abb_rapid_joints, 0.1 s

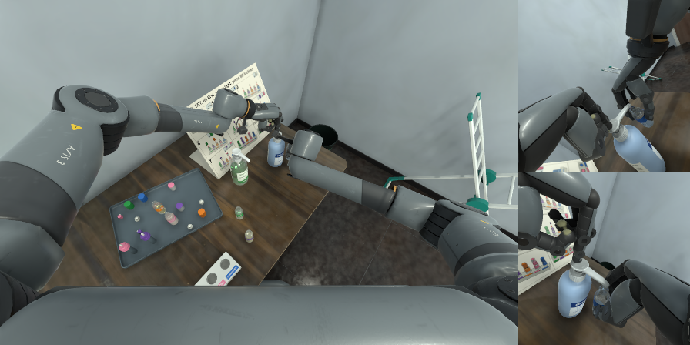R joints 32 41 -60 97 10 -67 104, 610 -122 125, 14 25 -96, 87 -50 0, 21, tips 17 27 123, 25 65 125, 6 64 124, -14 43 57. L joints 79 30 -113 61 19 23 71, 661 -62 185, 11 -30 -95, -33 89 -32, 0, tips 23 -44 81, 23 -47 124, 6 -44 75, -13 -40 67. Torso joints 736. Base. Head 0 57. Camera 117 1 728, 55 0 -84, 0 -100 0
T_ROB_R: MoveAbsJ [32.3,40.8,-59.7,97.5,9.6,-67.0,103.7], vmax, fine, tool0;
T_ROB_R: g_MoveTo 21.2;
T_ROB_R: Set_thumb [16.9,26.6,123.5];
T_ROB_R: Set_index [25.2,65.1,124.6];
T_ROB_R: Set_middle [5.6,63.6,124.4];
T_ROB_R: Set_ring [-13.6,43.1,56.5];
T_ROB_L: MoveAbsJ [79.4,30.3,-112.6,60.8,19.1,23.5,71.1], vmax, fine, tool0;
T_ROB_L: g_MoveTo 0.0;
T_ROB_L: Set_thumb [23.3,-43.8,80.8];
T_ROB_L: Set_index [23.5,-46.8,123.7];
T_ROB_L: Set_middle [5.6,-43.6,75.0];
T_ROB_L: Set_ring [-13.1,-40.1,66.9];
Set_torso [736.0];
Set_base [0.0,0.0,0.0];
Set_head [-0.1,57.0];

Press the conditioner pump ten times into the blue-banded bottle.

T_ROB_R: MoveAbsJ [32.5,40.8,-59.6,97.2,9.8,-66.9,103.5], vmax, fine, tool0;
T_ROB_R: g_MoveTo 6.3;
T_ROB_R: Set_thumb [19.6,47.1,117.5];
T_ROB_R: Set_index [24.2,52.0,120.6];
T_ROB_R: Set_middle [5.6,54.8,120.4];
T_ROB_R: Set_ring [-13.4,42.3,56.3];
T_ROB_L: MoveAbsJ [79.8,30.3,-113.1,61.1,18.9,23.3,71.6], vmax, fine, tool0;
T_ROB_L: Set_thumb [23.3,-44.1,80.8];
T_ROB_L: Set_index [23.6,-47.3,124.2];
T_ROB_L: Set_middle [5.6,-43.4,74.6];
T_ROB_L: Set_ring [-13.0,-40.1,67.1];
